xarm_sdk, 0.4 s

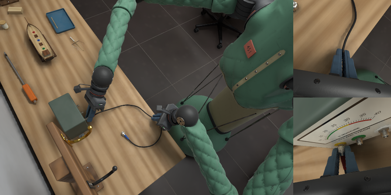R 842 0 39, 45 53 -72, 31 -85 -43, 14. L 546 66 37, 39 -36 -85, -68 -73 0, 4. Camera 764 326 897, -22 -39 -90, -96 26 12
right.set_servo_cartesian([842.0, 0.2, 38.6, -149.4, -32.7, 2.1])
right.set_gripper_position(107)
left.set_servo_cartesian([545.6, 66.1, 37.1, -179.9, -31.8, -42.8])
left.set_gripper_position(30)

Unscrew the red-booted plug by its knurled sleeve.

right.set_servo_cartesian([841.1, 3.7, 38.0, -198.4, -35.5, 31.6])
right.set_gripper_position(0)
left.set_servo_cartesian([545.5, 66.1, 37.5, -179.9, -31.8, -42.8])
left.set_gripper_position(0)
